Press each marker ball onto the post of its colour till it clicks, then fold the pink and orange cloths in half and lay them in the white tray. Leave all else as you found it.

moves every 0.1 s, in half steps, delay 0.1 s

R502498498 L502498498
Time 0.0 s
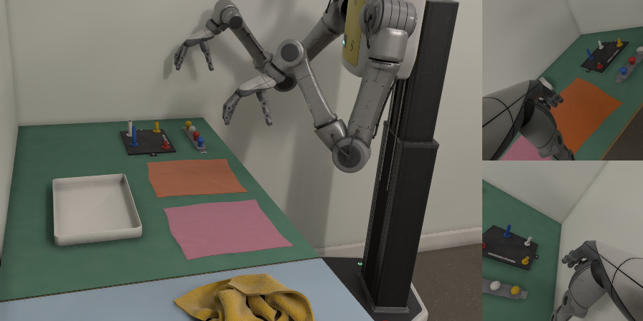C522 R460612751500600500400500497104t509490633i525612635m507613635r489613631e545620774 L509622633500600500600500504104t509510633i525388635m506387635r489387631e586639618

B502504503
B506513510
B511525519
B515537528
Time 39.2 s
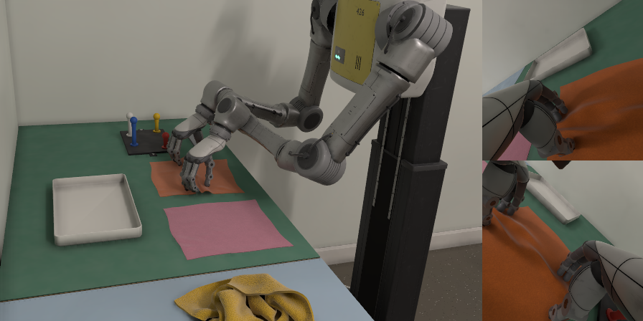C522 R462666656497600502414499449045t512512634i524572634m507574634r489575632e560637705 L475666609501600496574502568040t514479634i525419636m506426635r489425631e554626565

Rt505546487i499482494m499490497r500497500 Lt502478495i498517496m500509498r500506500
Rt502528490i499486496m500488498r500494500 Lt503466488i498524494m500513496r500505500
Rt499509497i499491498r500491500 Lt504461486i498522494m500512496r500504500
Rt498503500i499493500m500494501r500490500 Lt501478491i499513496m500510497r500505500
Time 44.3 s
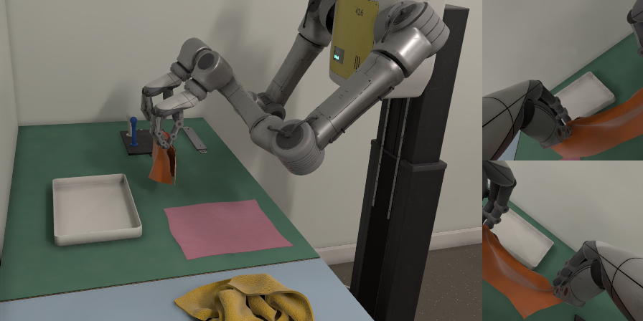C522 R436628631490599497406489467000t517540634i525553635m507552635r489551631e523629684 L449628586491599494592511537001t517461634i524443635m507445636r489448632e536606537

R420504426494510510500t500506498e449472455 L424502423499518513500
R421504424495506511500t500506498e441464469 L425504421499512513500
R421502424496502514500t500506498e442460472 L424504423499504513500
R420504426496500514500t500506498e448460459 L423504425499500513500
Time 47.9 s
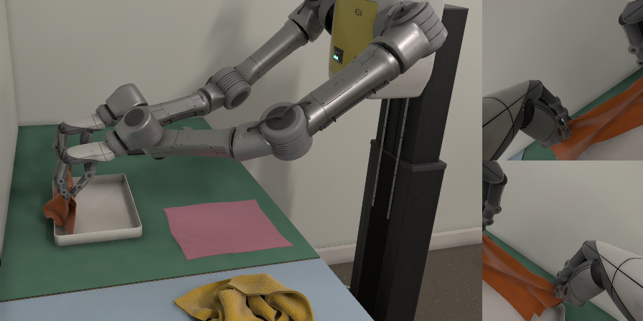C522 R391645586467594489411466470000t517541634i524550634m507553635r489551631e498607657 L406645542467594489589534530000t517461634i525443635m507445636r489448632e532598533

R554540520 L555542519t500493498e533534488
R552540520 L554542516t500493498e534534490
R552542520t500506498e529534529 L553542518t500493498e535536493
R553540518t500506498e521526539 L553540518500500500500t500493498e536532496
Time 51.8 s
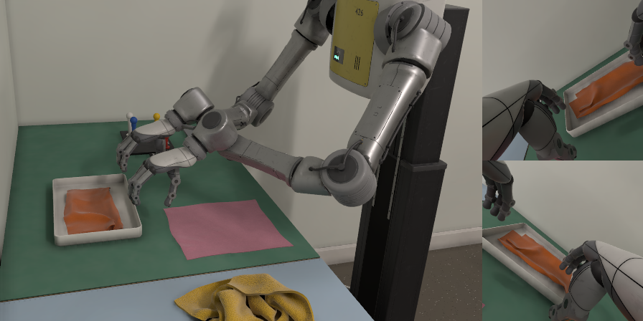C522 R441648589476597492411475461067t512509634i525593635m506593635r489593631e518627678 L456648544477597489586525544068t512491634i525408636m507407635r489407631e567616515

R597504475505490487500 L598506478505482487500e556514484
R599504476505490487500e507504499 L597506480505482487500e556512486
R599504476507490488500e497498501 L597504480504482486500e557512489
R596504477506490490500e497498497 L597506480504482486500e558510491
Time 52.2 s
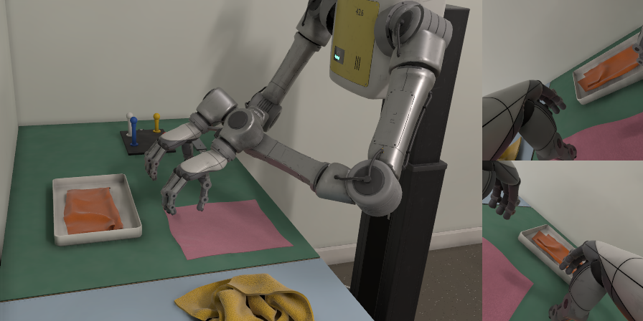C522 R462649584484599495413484454067t512509634i525593635m506593635r489593631e522629678 L477649540486599491581516556068t512491634i525408636m507407635r489407631e581620512

R597508475506490490500e493496495 L597510480504482486500e560510490
R592514477506490490500e499500491 L590516481505482489500e559510494
R574526483506490490500e511506489 L572528484505484489500
R553538487505492489500e516508492 L550538488503486488500
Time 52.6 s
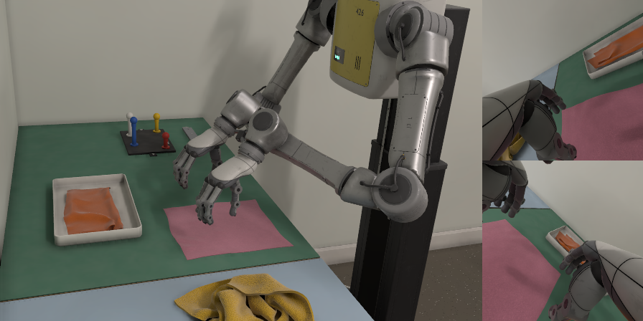C522 R481652579491600499415491447067t512509634i525593635m506593635r489593631e523630677 L496652535495600493575508566068t512491634i525408636m507407635r489407631e593622511

R526538494504494491500 L526540496502488490500
R507530499503494493500 L508530501503490493500
R501516503 L501516503502494496500
hold
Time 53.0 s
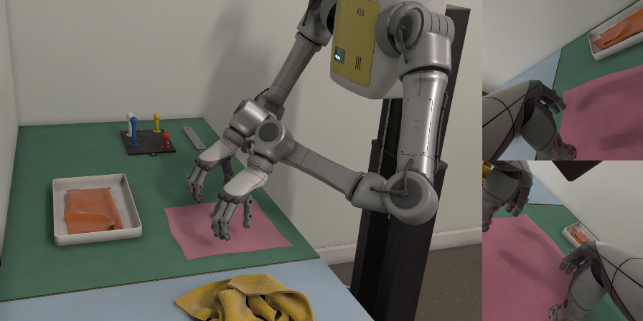C522 R486659578496600501418498443067t512509634i525593635m506593635r489593631e524630676 L501659534501600496570502572068t512491634i525408636m507407635r489407631e595624513

hold
hold
L484488496498504504500
L463476489495506507500
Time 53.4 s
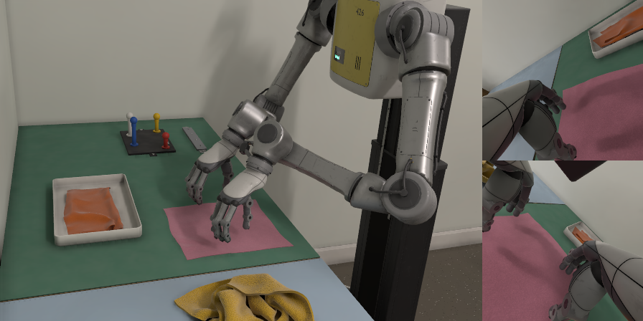C522 R487659578497600501418498443067t512509634i525593635m506593635r489593631e524630676 L501659534501600496570502572068t512491634i525408636m507407635r489407631e595623513

L442462484494508508500
L427456483494510510500e447478482
L413458485495512513500e437474485
L404464492495512513500e433476494
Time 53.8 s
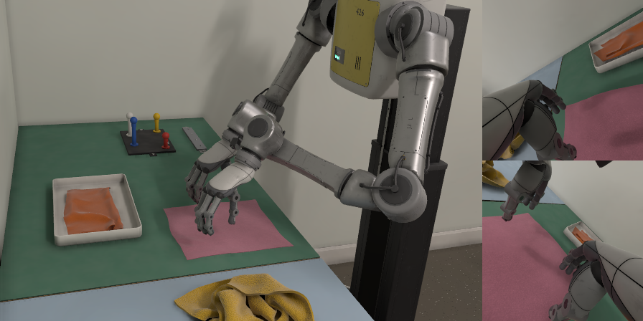C522 R486659578497600501418498443067t512509634i525593635m506593635r489593631e524630676 L487652530495599492574510567068t512491634i525408636m507407635r489407631e584619510

L397476503494514515500e428480507
L394486515492514514500e428484516
L393494518492514514500e430486523
L393496523493514517500e431486525
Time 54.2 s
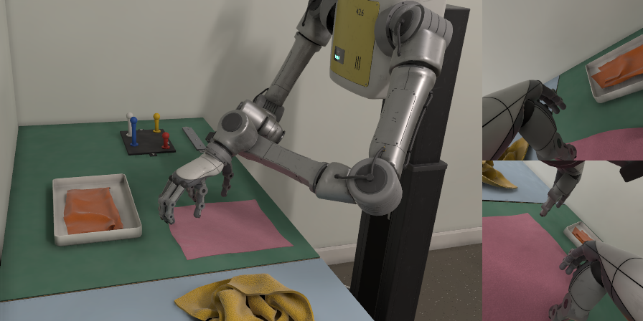C522 R486659578497600501418498443067t512509634i525593635m506593635r489593631e525630676 L465648531485598488579519559068t512491634i525408636m507407635r489407631e569615513

L393498523493514517500
L393498523493516517500
L395498523493516517500
L396498522492516518500e433478537
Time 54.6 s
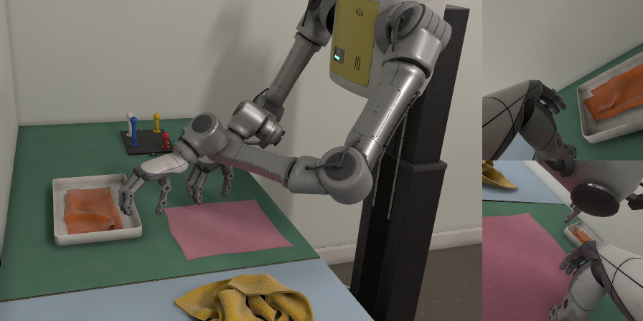C522 R486659578497600501418498443067t512509634i525593635m506593635r489593631e525630676 L442648535474596485582530549068t512491634i525408636m507407635r489407631e555612520

L394500521493514517500e430472543
L395500519493514517500e427470550
L394508515494514515500e427470561
L397516507494514515500e425468571
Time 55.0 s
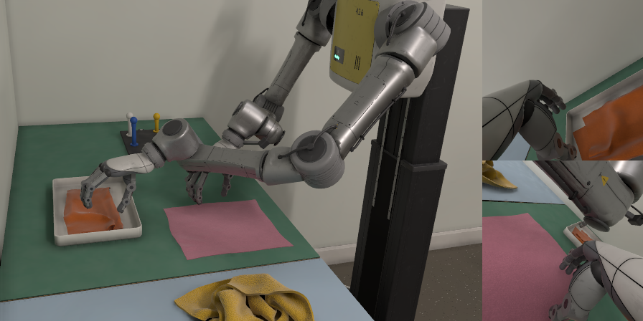C522 R486659578497600501418498443067t512509634i525593635m506593635r489593631e525630676 L419648539463591483583540539068t512491634i525408636m507407635r489407631e540606529

L411522500494512515500e432466576
L430526492494512515500e437464578
L452524491495510513500e446466573
L471520492496510509500
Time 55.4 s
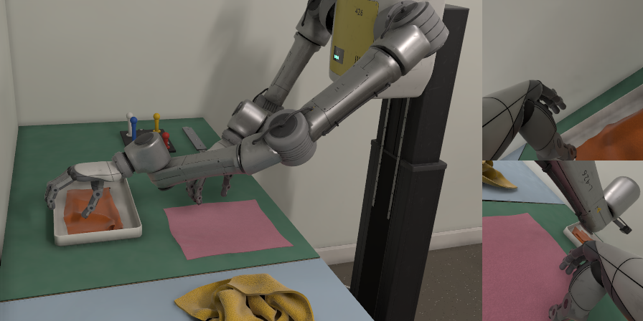C522 R486659578497600501418498443067t512509634i525593635m506593635r489593631e525630677 L400653538454587483582549530068t512491634i525408636m507407635r489407631e528599544

L490510494
hold
hold
hold
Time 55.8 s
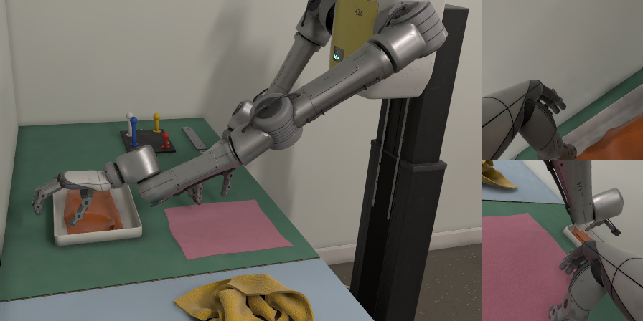C522 R486659578497600501418498443067t512509634i525593635m506593635r489593631e525630677 L397656537451585483581552527068t512491634i525408636m507407635r489407631e524596549

hold
hold
hold
Le498494495
hold
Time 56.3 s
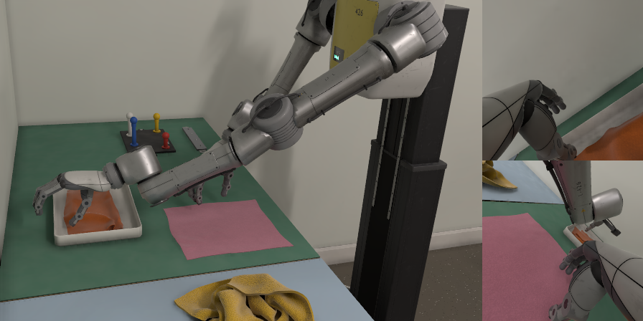C522 R486659578497600501418498443067t512509634i525593635m506593635r489593631e525630677 L397656537451585483581552527068t512491634i525408636m507407635r489407631e524596548

Le494488489
L506494502e494484489
Le492484488
Le492486492
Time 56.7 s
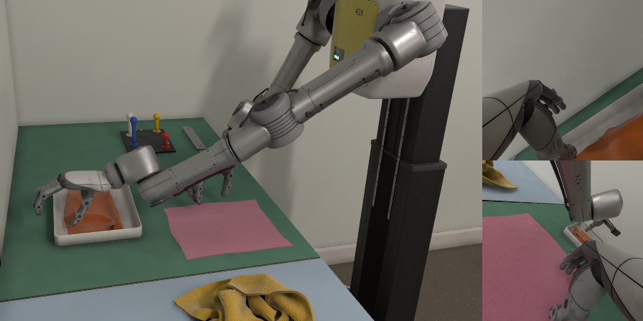C522 R486659578497600501418498443067t512509634i525593635m506593635r489593631e525630677 L397656537451585483581552527068t512491634i525408636m507407635r489407631e524593544

L507502499
L509512495
L511522494e498510536
L510516496e498508532
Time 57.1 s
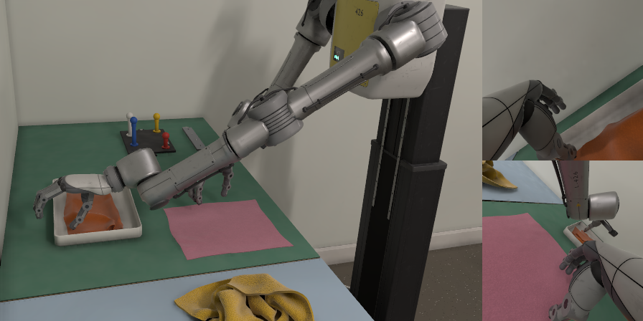C522 R486659578497600501418498443067t512509634i525593635m506593635r489593631e525630676 L398660536451585484581552527066t512490634i525408636m507407635r489407631e523593547

L503498499e498504521
Le500502511
L504498502t499503500
hold
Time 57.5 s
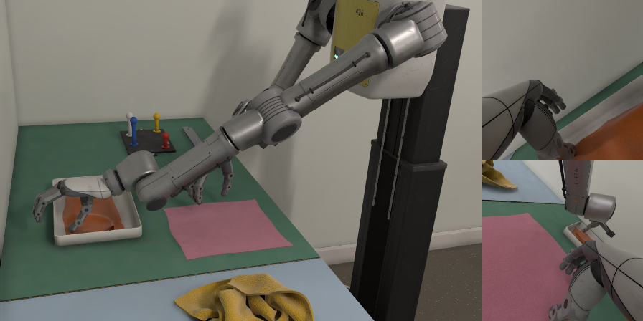C522 R486659578497600501418498443067t512509634i525593635m506593635r489593631e525630676 L397660535451585484581552527066t512489634i525408636m507407635r489407631e522593549

L508498501499500502500t499504500
hold
hold
hold
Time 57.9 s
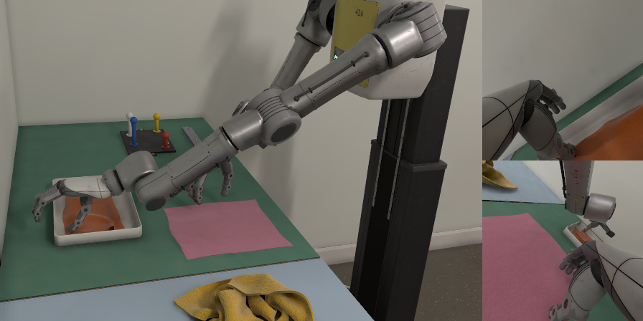C522 R486659578497600501418498443067t512509634i525593635m506593635r489593631e524631676 L397659535450585483581553527066t512490634i525408636m507407635r489407631e522593550

L509502504t499504500
L510504502e499496493
L511504500e499494491
Lt499505500e502498496
hold
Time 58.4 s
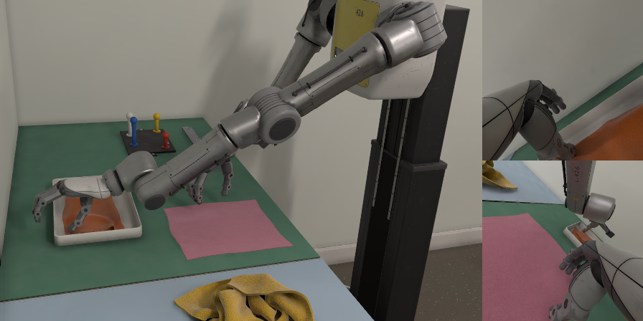C522 R486659578497600501418498443067t512509634i525593635m506593635r489593631e524631676 L397660535450585484581553527066t512489634i525408636m507407635r489407631e522592549

Lt499506500
L511504500
L513506495
L516506492t499507500e501494483
L521506485e499486467
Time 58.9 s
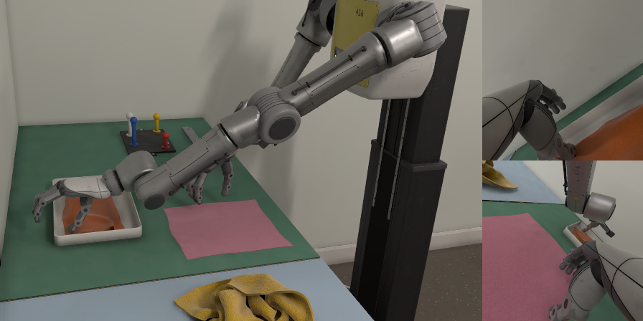C522 R486659578497600501418498443067t512509634i525593635m506593635r489593631e524631676 L397660534450585483581553527065t512488634i525408636m507407635r489407631e521591547

L522504483t499509500e501482457
L522502483t498510500e503486460
L521502485t498511499e509492469
L521502485t498512499e509498473
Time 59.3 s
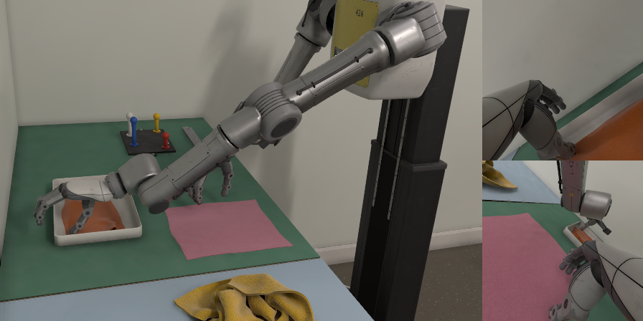C522 R486659578497600501418498443067t512509634i525593635m506593635r489593631e524631676 L400660531450585483581553527064t512488634i525408636m507407635r489407631e521586538

L521504487e509502478
L516502492t498512499e508506486
L512502496e509510495
L509500499
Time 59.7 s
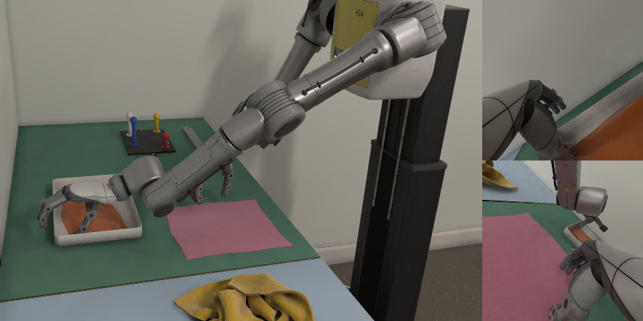C522 R486659578497600501418498443067t512509634i525593635m506593635r489593631e524631676 L402660529450585483581552527067t512490634i525408636m507407635r489407631e522585533

L508494501
L506484502
L506474502
L504476502t500502500
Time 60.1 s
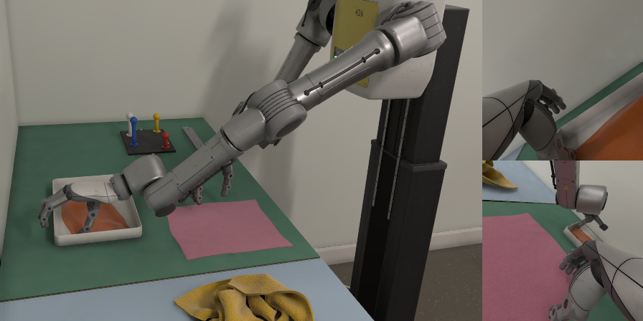C522 R486659578497600501418498443067t512509634i525593635m506593635r489593631e524631676 L403658528450585483581552527075t511499633i525408636m507407635r489407631e522582530

Lt501494501
Lt501492501
Lt501492501
L506494502
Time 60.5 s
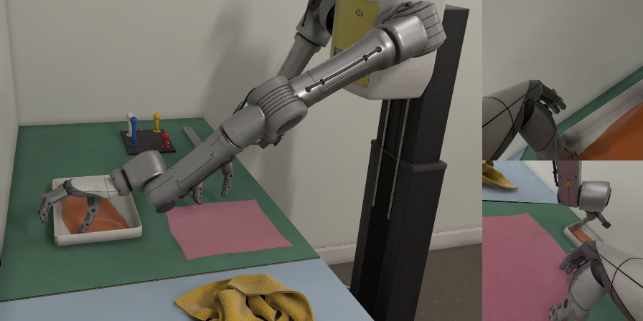C522 R486659578497600501418498443067t512509634i525593635m506593635r489593631e524631676 L403656528450585483581553527071t511494634i525408636m507407635r489407631e522581529

L513480505502498496500
L527464507503494493500
L550460510506490492500
L574466509506488490500e509432441
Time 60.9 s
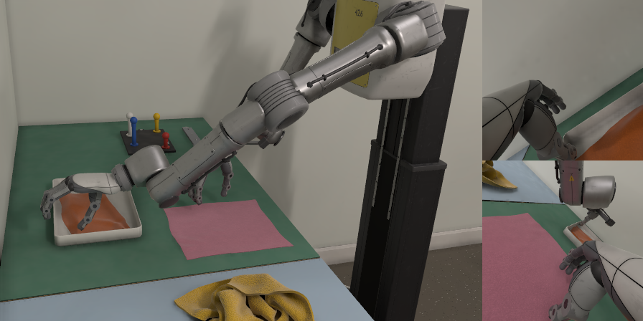C522 R486659578497600501418498443067t512509634i525593635m506593635r489593631e525631676 L406652529453587483581550530068t512491634i525408636m507407635r489407631e523572521

L593478506505488487500e516438442
L602490505506488485500e522450446
L606500505506488485500e524464454
L604502504506486485500e526470459
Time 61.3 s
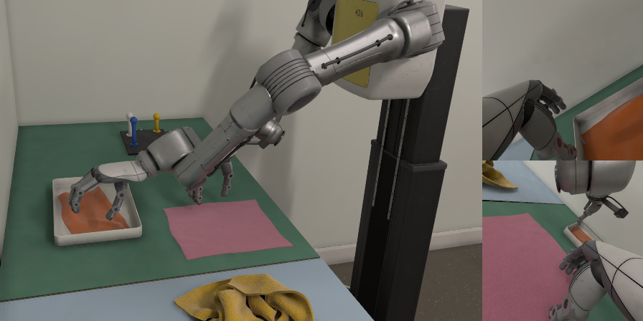C522 R486659578497600501418498443067t512509634i525593635m506593635r489593631e525631676 L426648530461591484582542539067t512491634i525408636m507407635r489407631e528560508

L605502503507486483500e527476461
L605502503507486483500e528478464
L606502505507486483500e526480468
L606502505507484483500e525484471
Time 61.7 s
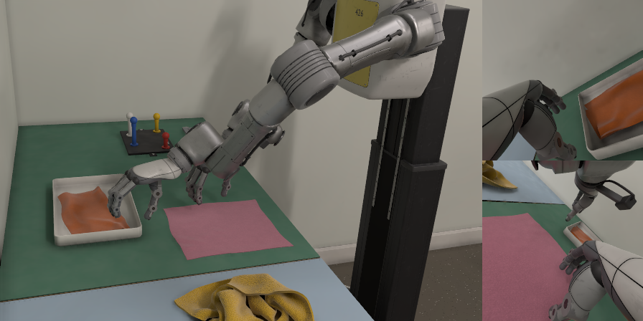C522 R486659578497600501418498443067t512509634i525593635m506593635r489593631e525631676 L448649530472595485581531549067t512491634i525408636m507407635r489407631e534555500

L604502504507484483500e528482470
L603502502507486483500e529490473
L605502503507486483500e531490472
L605504503507486483500e530494476
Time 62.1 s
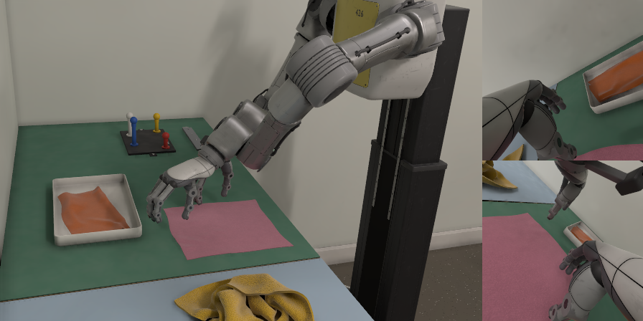C522 R486659578497600501418498443067t512509634i525593635m506593635r489593631e524631676 L469649531484598488578520559067t512491634i525408636m507407635r489407631e541553493

L604510506506486485500e526500480
L600518509506486485500e525508482
L584530511505488487500e517520490
L566536512505488487500e510526498
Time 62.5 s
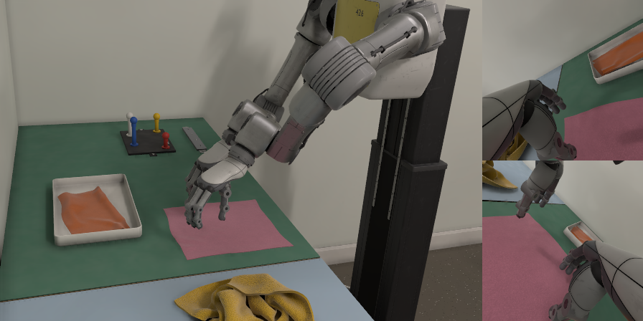C522 R486659578497600501418498443067t512509634i525593635m506593635r489593631e524631676 L491652532494599492574510567067t512491634i525408636m507407635r489407631e547554489

L546536510505490489500e504524502
L527526509504492491500e498516504
L515516506502494494500
hold
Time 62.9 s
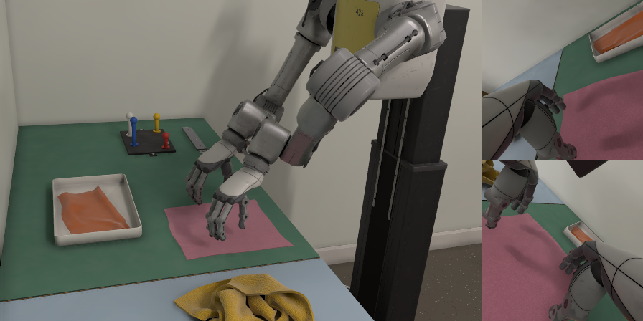C522 R486659578497600501418498443067t512509634i525593635m506593635r489593631e524631676 L499659533501600495569503572067t512491634i525408636m507407635r489407631e547558489

hold
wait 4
L500498504
hold
hold
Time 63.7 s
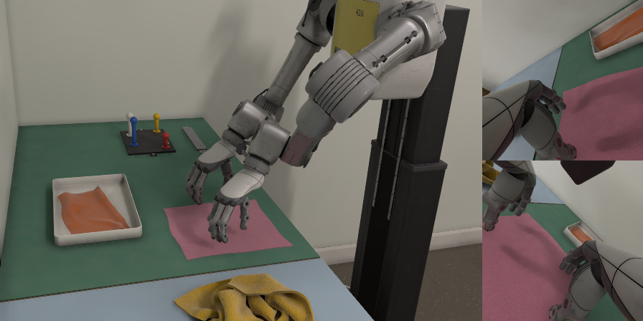C522 R486659578497600501418498443067t512509634i525593635m506593635r489593631e524631676 L499659534501600495569502573067t512491634i525408636m507407635r489407631e547559490

hold
R501514503 L500512500
R501526503500498500500 L498526499
R503530503 L500530500
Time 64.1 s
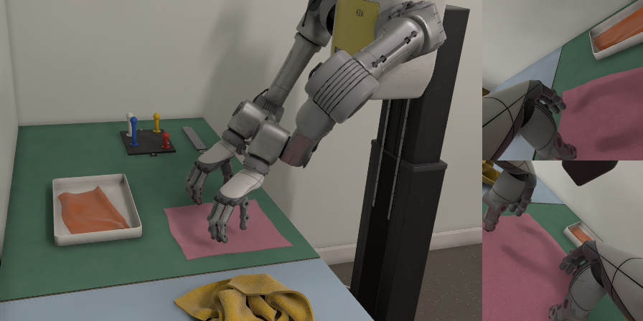C522 R486661578497600501418498443067t512509634i525593635m506593635r489593631e525631677 L499661534501600495569502573067t512491634i525408636m507407635r489407631e547561490

R503524503 L501522503
R501518503 L501516503
R501512503 L501512503e493504506
R501508503 L501508503
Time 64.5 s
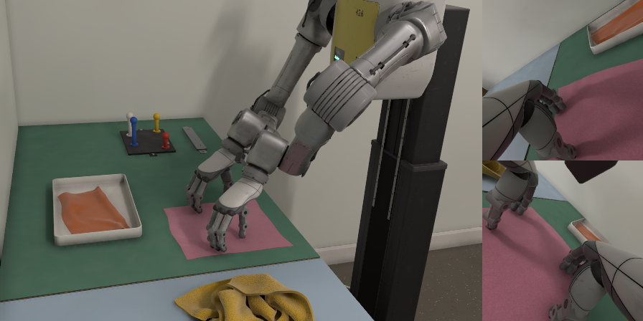C522 R487666578497600501418498443068t512509634i525593635m506593635r489593631e526631677 L499666533501600495569502573068t512491634i525408636m507407635r489407631e547563491

Lr500501500
L501506503500500500500t500496500i500503500m500502500r500505500
Lt500494500i500504500m500503500r500506500
Rt500502500i500497500m500498500r500498500 Lt500490500i500506500m500504500
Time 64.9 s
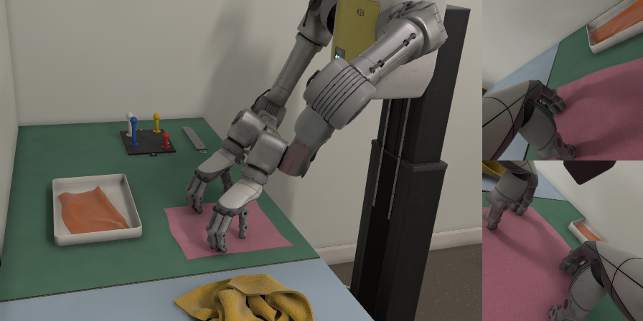C522 R487666578497600502418499442068t512509634i525593635m506593635r489593631e526631677 L499666534502600496569501572067t512491634i525408636m507407635r489409631e546563491

Rt501506500i500494500m500495500r500495500 Lt501476497i499513499m500507499
Rt501509500i500491500m500492500r500491500 Lt503461492i499522497m500511498r500502500
Rt502512500i500489500m500489500r500490500 Lt504457489i498524496m500513497r500503500
R499506502t502513500i500488500m500488500r500489500 Lt503463488i499522495m499515498r500506500
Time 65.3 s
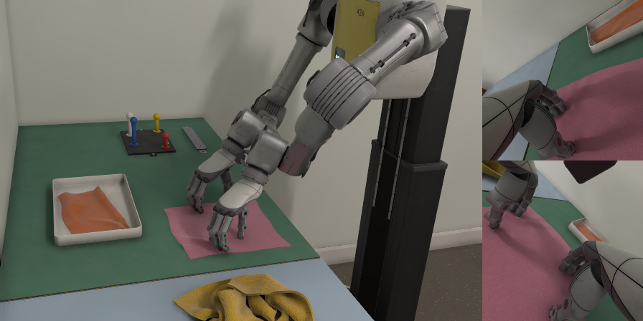C522 R487666578497600502418499442061t512510634i525586635m506587635r489587631e526631677 L499666534502600496569502572032t516467631i524421634m507417634r489413631e546563491

Rt500501500i500488500m500488500r500489500 Lt501481493i499520495m499515498r500509500
Rt501509500i500497500m500499500r500496500 Lt499490497i499515496m500513499r500511500
Rt502527496i499488497m500497498r500498500 Lt498494499i499513497m500509499r500511500
Rt504543491i498480495m500494497 Lt498498501i499511498m500505500r500511500
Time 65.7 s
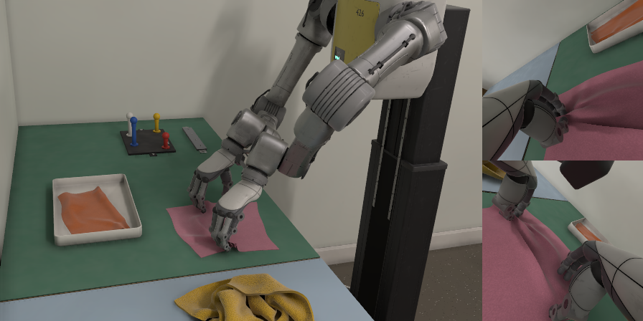C522 R486666578497600501418498443053t512510634i525580636m506578635r489576631e526631677 L499666534501600496569502573000t520447625i523433633m506432632r489424631e546563491

Rt505547488i498479494m500490497r500499500 Lt497503503i500508499m500503501r500509500
Rt504537488i498484496m500489498r500496500 Lt497508505i500506500m500502501r500507500
Rt500516494i499489497m500489498r500492500 Lt497510505i501504500r500505500
Rt499508498i499490499m500492500r500490500 Lt497509504r500504500
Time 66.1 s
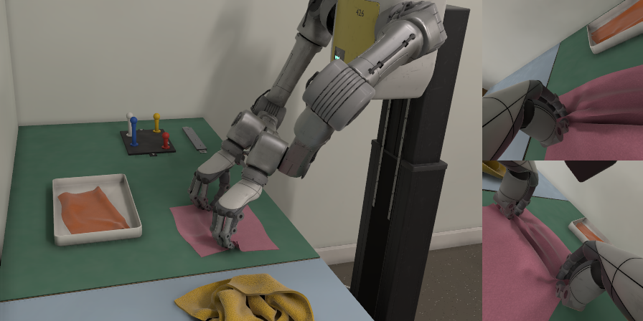C522 R486667578497600501418498442001t519548627i523563632m506568632r489574631e526632678 L498666533501600495569503573001t519452630i524435634m506435634r489435631e546563491

Rt498504500i500493499r500490500 L505504504t498507502i501501500r500504500
Rt498499502i500495500m500496501r500492500 Lt499505502m500500501
Rt498495502i501497500r500494500 Lt499503501i500501500
R501500503t498496502r500496500 L502500505t499500500i500502500
